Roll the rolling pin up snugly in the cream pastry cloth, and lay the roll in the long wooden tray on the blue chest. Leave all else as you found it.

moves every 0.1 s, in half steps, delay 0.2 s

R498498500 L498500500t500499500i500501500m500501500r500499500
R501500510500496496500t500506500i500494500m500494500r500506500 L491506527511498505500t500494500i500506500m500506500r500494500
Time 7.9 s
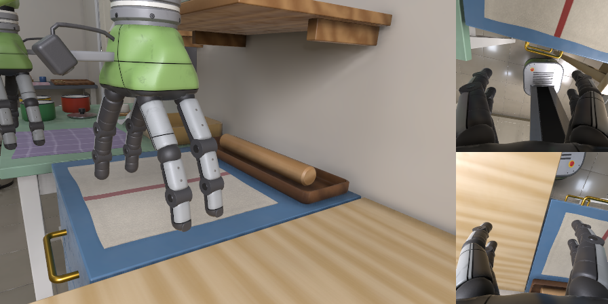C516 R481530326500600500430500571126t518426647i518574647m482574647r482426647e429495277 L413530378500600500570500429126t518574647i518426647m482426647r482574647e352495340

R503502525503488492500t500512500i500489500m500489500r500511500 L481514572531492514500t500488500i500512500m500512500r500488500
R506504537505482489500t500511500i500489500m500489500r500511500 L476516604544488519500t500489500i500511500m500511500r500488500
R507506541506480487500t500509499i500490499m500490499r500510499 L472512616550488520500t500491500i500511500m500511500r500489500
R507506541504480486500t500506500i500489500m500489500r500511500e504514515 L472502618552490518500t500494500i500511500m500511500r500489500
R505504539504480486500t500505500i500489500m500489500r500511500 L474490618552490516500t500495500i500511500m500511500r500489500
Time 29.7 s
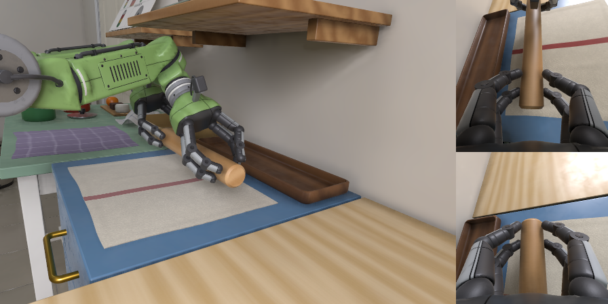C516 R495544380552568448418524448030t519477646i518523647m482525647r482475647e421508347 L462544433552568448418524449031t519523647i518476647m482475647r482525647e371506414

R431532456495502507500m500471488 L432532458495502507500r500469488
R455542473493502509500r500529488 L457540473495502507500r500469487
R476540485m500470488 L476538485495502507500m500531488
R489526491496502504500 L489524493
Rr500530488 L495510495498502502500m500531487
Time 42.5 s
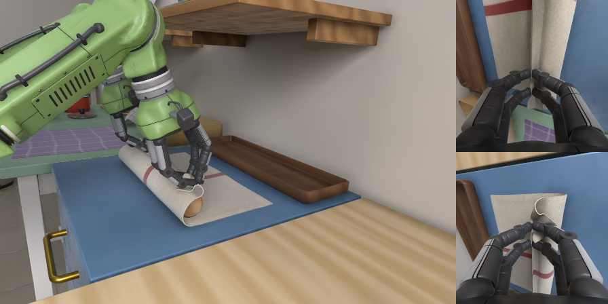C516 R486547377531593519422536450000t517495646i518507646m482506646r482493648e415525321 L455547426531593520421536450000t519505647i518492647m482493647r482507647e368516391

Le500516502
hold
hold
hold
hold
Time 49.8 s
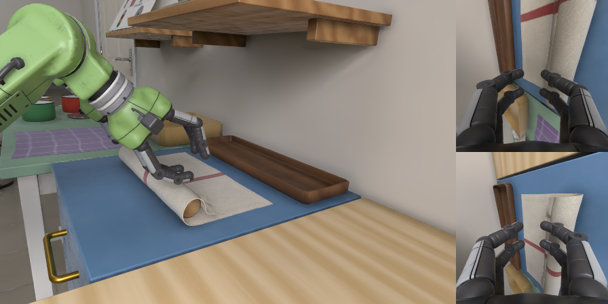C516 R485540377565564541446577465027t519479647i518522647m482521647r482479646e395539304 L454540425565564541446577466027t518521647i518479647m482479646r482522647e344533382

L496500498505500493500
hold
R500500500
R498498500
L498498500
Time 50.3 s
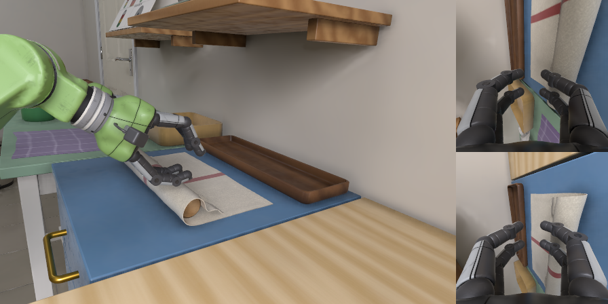C516 R484540376571554545455584471027t519479647i518522647m482521647r482479646e391541299 L453540425571554545455584471027t518521647i518479647m482479646r482522647e339535380

hold
R496498500 L498498500
R498498500
hold
hold
L498498500
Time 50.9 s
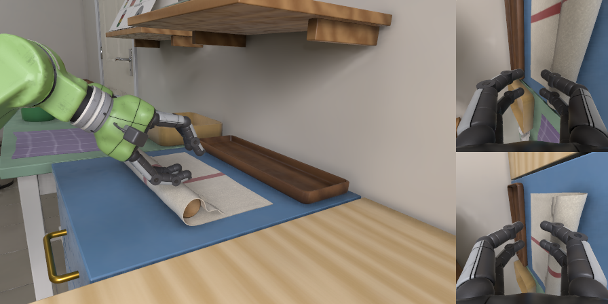C516 R484539376572554545455584471027t519479647i518522647m482521647r482479646e391541300 L453540425571554545455584471027t518521647i518479647m482479646r482522647e339535380

R507502505 L507502507
R524510515 L526508517
R530518518 L532514520500502500500
R521520513 L523516513
R500514500 L500514498
R480510485 L478508485
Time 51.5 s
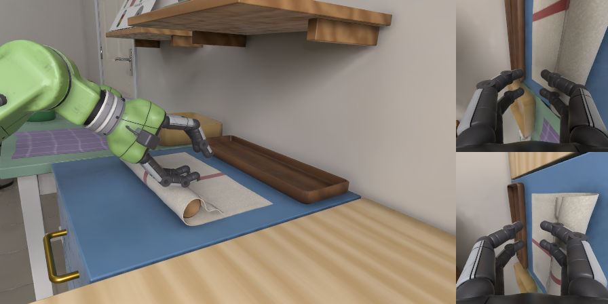C516 R489542379571554545455584471026t519479647i518521647m482521647r482479646e394542303 L458542428571554545454584471027t518521647i518479647m482479646r482521647e344535382

R464508478m500503500 L464506478
R459508473i500504501m500505501 L459506475r500506501
R459508473i500505501m500506501 L459506473r500507501
R459506473 L459504473r500508501
R466506480i500505501m500506501 L466502480r500508501
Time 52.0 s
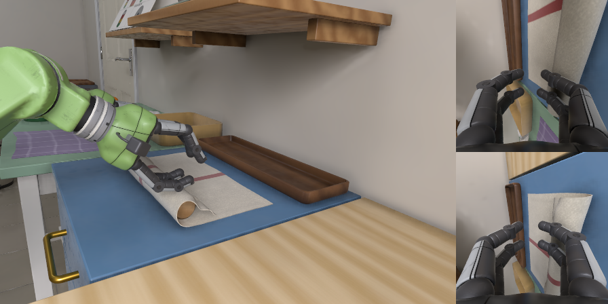C516 R482543375572553545455585471024t519479647i518519646m482518646r482479646e388542296 L451543424572554545455584472027t518521647i518479647m482479646r482517646e335536379

R481504488m500506501
L494502497r500505501
R500502500 Lr500505502
Rm500505501
Lr500505502
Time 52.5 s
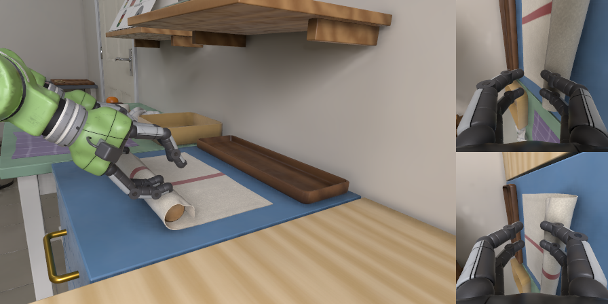C516 R477543372572553545455585471027t519479647i518522647m482521646r482479646e384541292 L446543420572554545455584472027t518521647i518479647m482479646r482522646e331536378

Rm500504502
hold
hold
hold
hold
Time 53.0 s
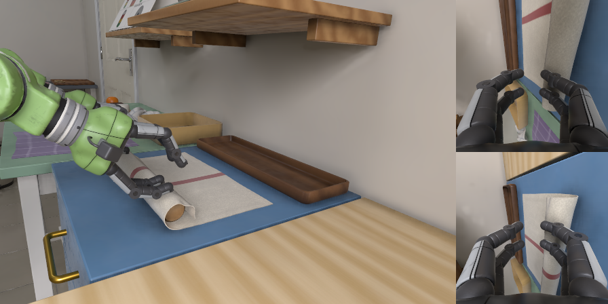C516 R477543372572553545455585471027t519479647i518522647m482521647r482479646e384541293 L446543421572554545455584472027t518521647i518479647m482479646r482521647e331536378

hold
hold
Rm500505501
hold
R500504500 L500502500
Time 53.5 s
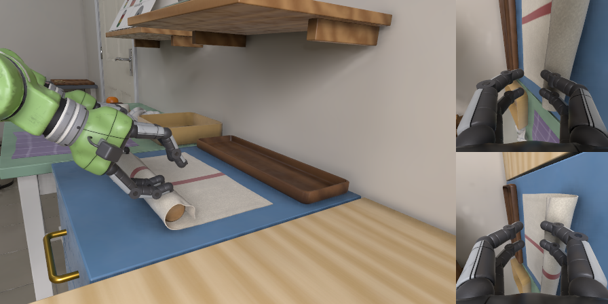C516 R477543372572553545455585471027t519479647i518522647m482521647r482479646e384541293 L446543421572554545455584472027t518521647i518479647m482479646r482521647e331536378

R513504510 L515502510
R534504522m500505500 L534502522
R551504532 L551502532
R560506537i500502500 L560504537
R564510540m500506501 L566508540r500507501
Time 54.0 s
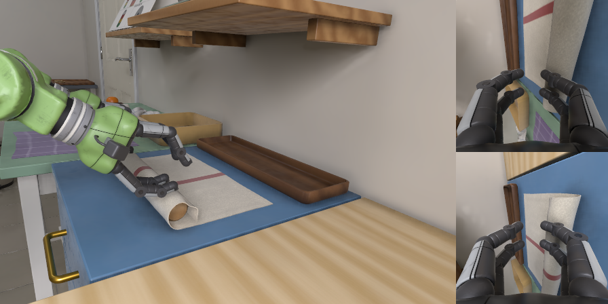C516 R481542374572553545456585471026t519479647i518521647m482521646r482479646e389542298 L450543423572553545455585472027t518521647i518479647m482479646r482521647e337536380

R568510542 L568508542
R566510542i500504501 L566508542r500509501
R560510537m500507502 L560506537
R549508530 L549506532r500507501
R537506525 L537506525
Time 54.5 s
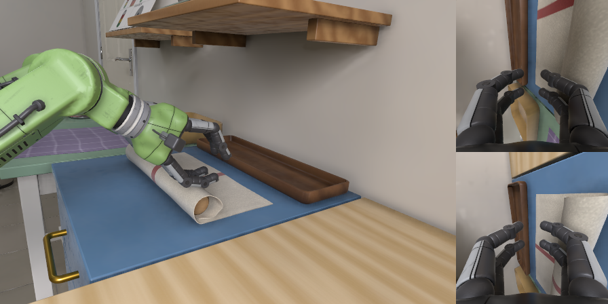C516 R498543385571554545455584471027t519479647i518522647m482522647r482479646e403541310 L467543434571554545454584472027t518521647i518479647m482479646r482522647e354534385

R528504517m500503500 L528504517
R522500515 L522500515r500501500
R511490507i500499500m500500499 L513490508r500499500
R498478500m500499499 L498478500r500498500
R468476480i500498499m500496499 L468476480r500496499
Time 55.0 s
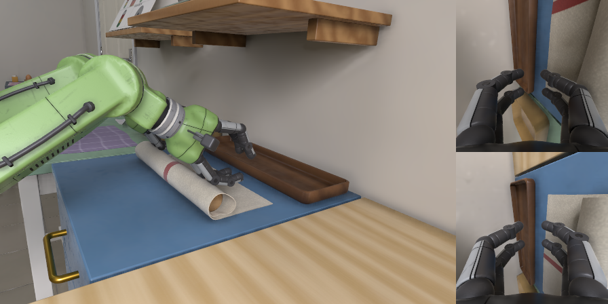C516 R507544391571554545455584470029t519479647i518524647m482526647r482479646e409539315 L476544439571554545454584471027t518521647i518479647m482479646r482527648e361532388

R438484462 L438484460r500496499
R417496450i500499500m500497500 L418498448
R412504445 L412506445
R438508460 L438508462r500499500
R472506483e478500481 L474504483e477512491
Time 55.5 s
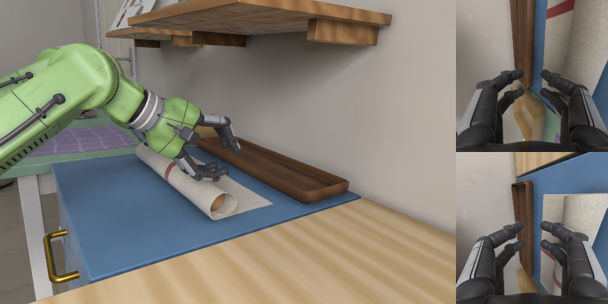C516 R495541383572554545455584471027t519479647i518522647m482522647r482479646e397541305 L464541431572554545455584472027t518521647i518479647m482479646r482523647e347534383

Re493494495
hold
hold
hold
hold
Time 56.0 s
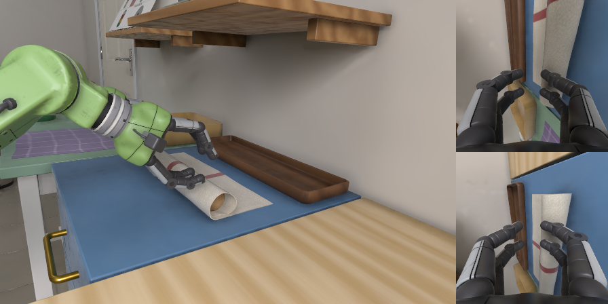C516 R489542379571554545455584471027t519479647i518522647m482522647r482479646e394541302 L459542428572554545454584471027t518521647i518479647m482479646r482522647e344535382

R498498500
L498500498
hold
hold
hold
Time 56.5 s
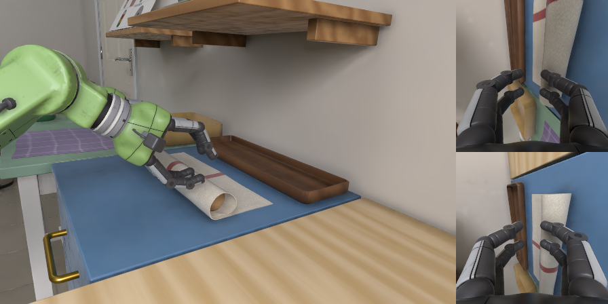C516 R489542379571554545455584471027t519479647i518522647m482522647r482479646e394541303 L458542428572554545455584471027t518521647i518479647m482479646r482522647e343535382

R494508497 L494508497
R494518497 L492518497
R498518500 L496516500
R506508503 L505506505
R521498513 L520496515
R536492522 L536492522
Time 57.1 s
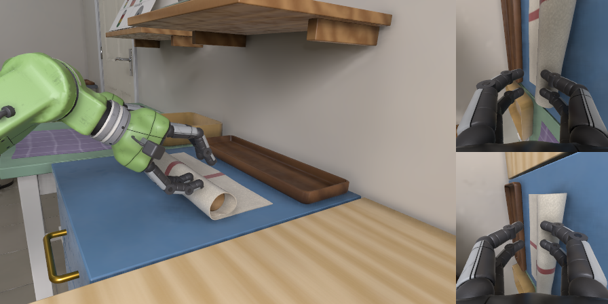C516 R489544379572553545455584471026t519479647i518521647m482521646r482479646e393541302 L458544428572554545455584472026t518521646i518479647m482479646r482522647e343536381

R545492529 L545494527500498500500
R551496532 L551496530t500502500
R556498535i500502500m500502500 L556498535
R562500538m500503501 L564498540
R568504542i500504501m500504501 L567502544r500505501
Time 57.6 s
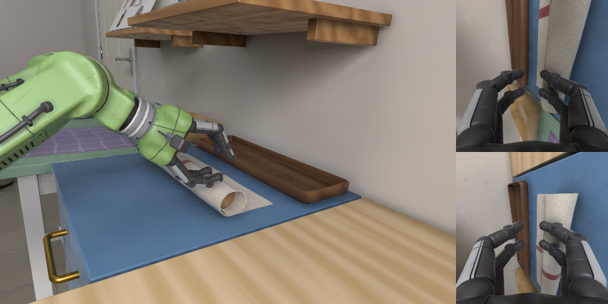C516 R499543386572554545455584471024t519479647i518519646m482519646r482479646e404540311 L468543434571554546455584471027t518521646i518479647m482479646r482519646e355533386

R571508545i500505501m500506501 L569506544t500499500r500506501
R568508542i500506501m500506501 L568506542r500507501
R562506540i500506501m500507501 L564504540r500508502
R553506532i500506501 L555502533r500508502
R545506527 L543504527
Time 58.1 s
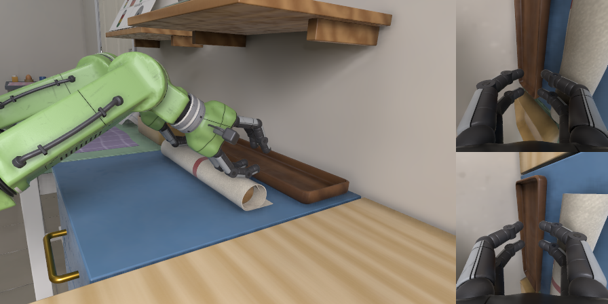C516 R517543397571554545455584470025t519479647i518520646m482520646r482479646e418534323 L486543446571554546454584471027t518521646i518479647m482479646r482519646e372527393

R536508522m500503501 L536508522
R530508518i500501500 L530508520r500501500
R522504515 L522504515t500501500r500500499
R517496510i500499500m500499500 L517498512t500501501r500499499
R505484505 L505484505t500502501
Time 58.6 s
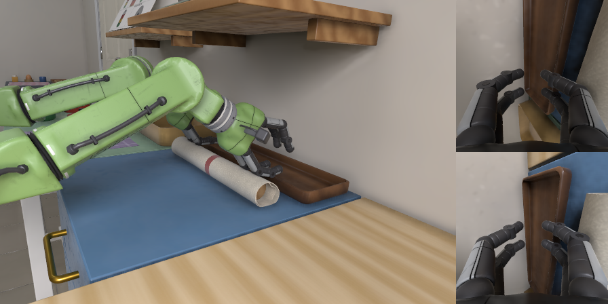C516 R528545404571554545455584470029t519479647i518524647m482525647r482479646e426530328 L497544453571554545454584471026t518521646i518479647m482479646r482525647e381522397

R493474495i500498500m500497499 L493472495r500498500
R462472477i500498500 L463472475t500500499r500498500
R434476460 L434476460r500498500
R414480447m500499500 L414482447t500499500
R410482445 L412482445r500499500
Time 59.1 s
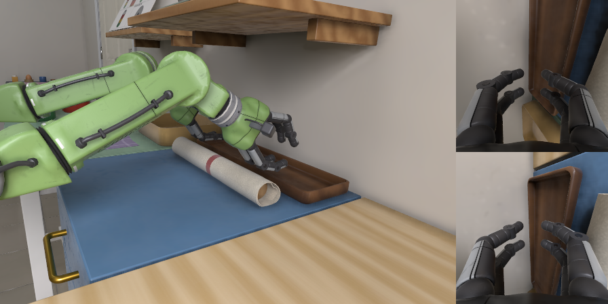C516 R525541402571554545455584471027t519479647i518522647m482523647r482479646e422532325 L494541450571554545455584471028t518522647i518479647m482479646r482523647e376524395

R440490463 L440490463
hold
R500502500 L500502500
hold
hold
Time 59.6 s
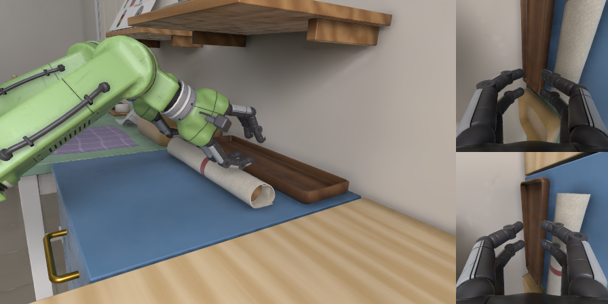C516 R511537393572553545455585471027t519479647i518522647m482522647r482479646e413536319 L480537441571553545455585471027t518521647i518479647m482479646r482522647e366528390

hold
L494496497
R496498498
L498498500
hold
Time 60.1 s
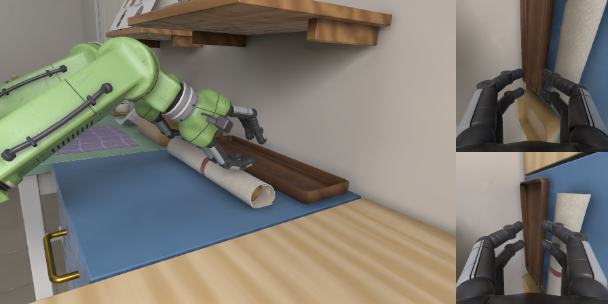C516 R511538393572554545455584471027t519479647i518522647m482522647r482479646e413536319 L480538441571553545455585471027t518521647i518479647m482479646r482522647e365529390

hold
hold
R496496498
R494498497 L494498497 B502500500
R493498495 L493500495 B503500500
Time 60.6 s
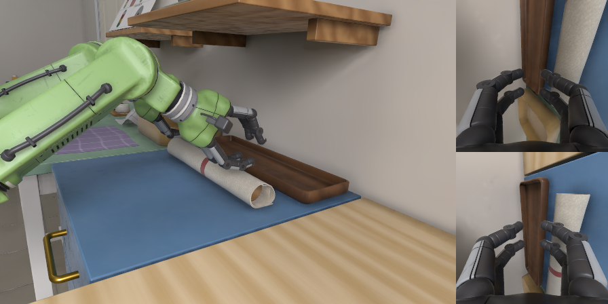C516 R510538393572554545455584471027t519479647i518522647m482522647r482479646e413536318 L480538442571554545455584471027t518521647i518479647m482479646r482522647e365529390

R491498495 L491500493 B505499500
R487498492 L487500492 B507499500
R483498490 L483498490 B509499500
R481500490 L481498488 B511499500
R479500489 L479498487 B512499500
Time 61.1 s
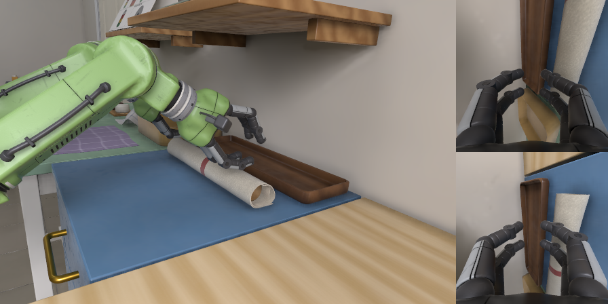C516 R510538392572554545455584471027t519479647i518522647m482522647r482479646e413537318 L479538441571554545455584471027t518521647i518479647m482479646r482522647e365530390

R475500487e491502493 L477500487e483514494 B513499500
R474500485 L476500485 B514499500
R472498483 L472498483 B515499500
R472498483 L472498483 B516499500
R472498483 L470500482 B516499500
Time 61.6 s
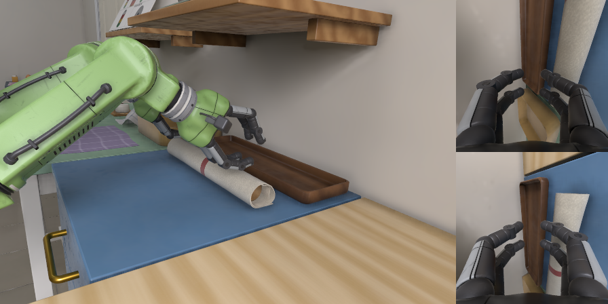C516 R510538393572554545455584471027t519479647i518522647m482522647r482479646e414538318 L479538441571553545455585471027t518521647i518479647m482479646r482522647e366532392

R470498482 L470498482 B517498500
R470500480 L470498482 B517498500
R470500480 L470500480 B517498500
R470498482 L470500480 B517499500
R470498482 L470498482 B517499500
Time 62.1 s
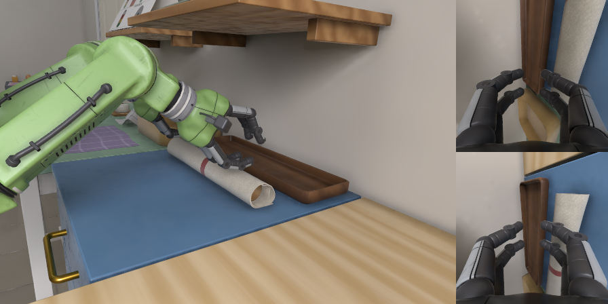C516 R510538393572554545455584471027t519479647i518522647m482522647r482479646e416540318 L479538441571554545455584471027t518521647i518479647m482479646r482522647e366534394

R472500485 L472498485 B516499500
R474500485 L474500485 B516499500
R474498485 L476500485 B515499500
R476500485 L478498485 B513499500
R479500487 L479498487 B511498500
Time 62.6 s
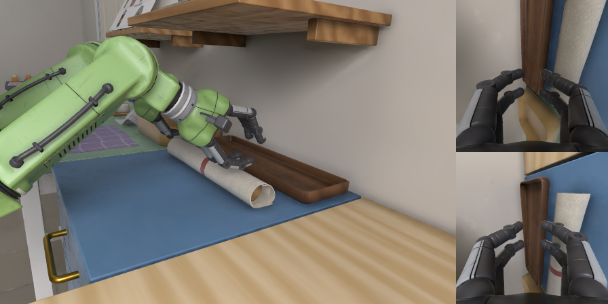C516 R510538393572554545455584471027t519479647i518522647m482522647r482479646e417540317 L480538442571554545455584471027t518521647i518479647m482479646r482522647e366535396

R481498488 L479498487 B511499500
R483498488 L483498488 B509499500
R487498492 L487500492 B507500500
R489498495 L489500495 B506499500
R491498495 L491498495
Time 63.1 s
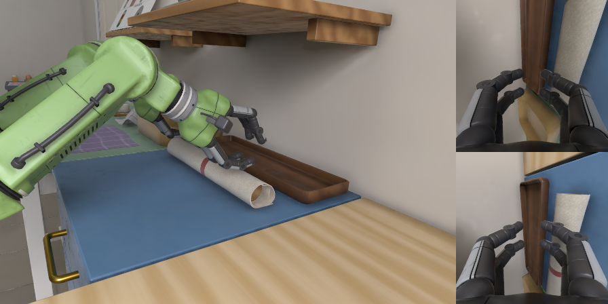C516 R511538393572554545455584471027t519479647i518522647m482522647r482479646e418540316 L480538442571554545455584471027t518521647i518479647m482479646r482522647e366535397

B502500500
hold
hold
hold
hold
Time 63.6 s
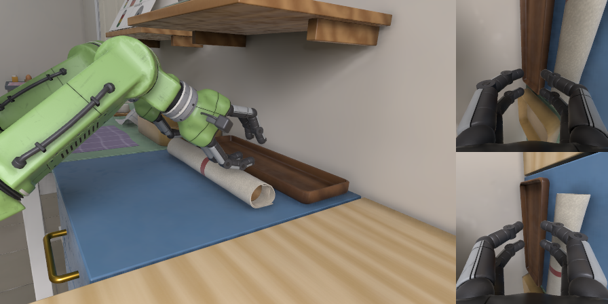C516 R511538393572554545455584471027t519479647i518522647m482522647r482479646e418540316 L480538442571554545455584471027t518521647i518479647m482479646r482522647e366535398

R498500498498502500500t500499500r500499500 L498500498498502500500
R491504491490510503500t500494500i500506500m500506500r500494500 L489504495490510503500t500506500i500494500m500494500r500505500
R482506484481520506500t500488500i500511500m500511500r500488500 L479506489479520506500t500511500i500488500m500489500r500511500
R480508482475526505500t500484500i500516500m500516500r500484500 L475508487473526505500t500516500i500484500m500484500r500516500
R482506484473528505500t500487500i500513500m500513500r500486500 L479506489473528505500t500513500i500486500m500486500r500514500
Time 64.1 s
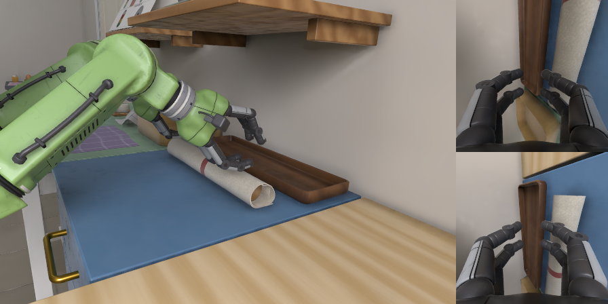C516 R509539391573558536451581468038t519473647i518527647m482527647r482474647e419540317 L478539440573558536451581468037t518527647i518474647m482474647r482526647e365534398

R487504488471528505500m500509500 L485504494471526505500
R491502493469526504500r500496500 L490500499470526502500
R495502495470524502500 L492500501470526502500
R496500496470524502500 L492500503470524502500
R496498496470524502500 L494500503470524502500
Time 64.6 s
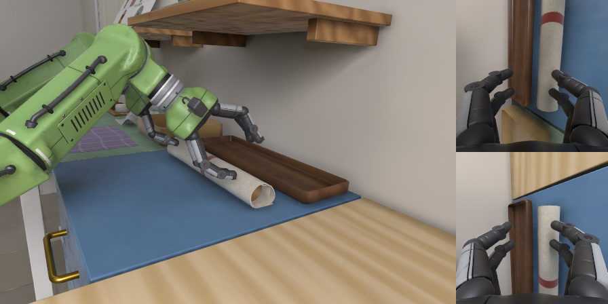C516 R506540387576565503441571461063t519460647i518539647m482540647r482460647e424535326 L475540438576565503441571461063t518540647i518460647m482460647r482539647e367532400

R496498498470524502500 L494500503470524502500
R500502500467520506500 L497502506469520506500
R504506504467518510500 L499506508469516510500
R505510507468514514500 L503508510466514514500
R505510507468512516500 L503512510468512516500
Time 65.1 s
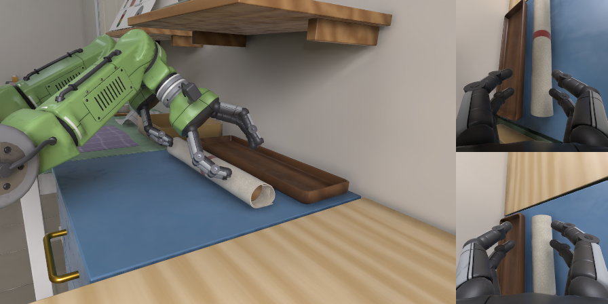C516 R507541387570564468429554455063t519460647i518539647m482540647r482460647e430528340 L473541439570565469429554455064t518540647i518460647m482460647r482540647e375527409

R507516507471508521500 L505514511471508521500
R509520507475506525500 L507520509473506523500
R509526505479502528500 L509524507477502525500
R509528505483500526500 L511530505483500526500
R508532503487500521500 L510532503487500523500
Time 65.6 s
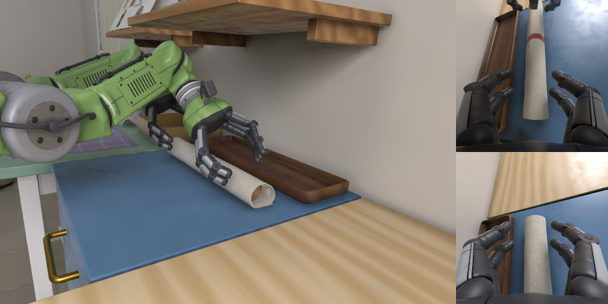C516 R508546388556566450419530449063t519460647i518539647m482540647r482460647e438519353 L475546441556566450419530449064t518540647i518460647m482460647r482540647e385520420

R506532503490500517500 L506532503492500517500
R502522500 L502520500495500509500
hold
hold
L498498498
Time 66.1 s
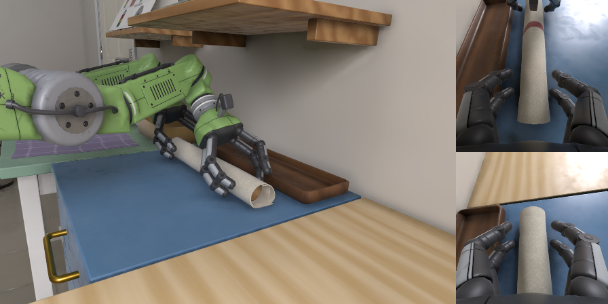C516 R509552389547568444416515448063t519460647i518539647m482540647r482460647e442517357 L476552442547568444416515447064t518540647i518460647m482460647r482540647e390517424

hold
hold
R502500498 L500500500
R504502500 L502502500
hold
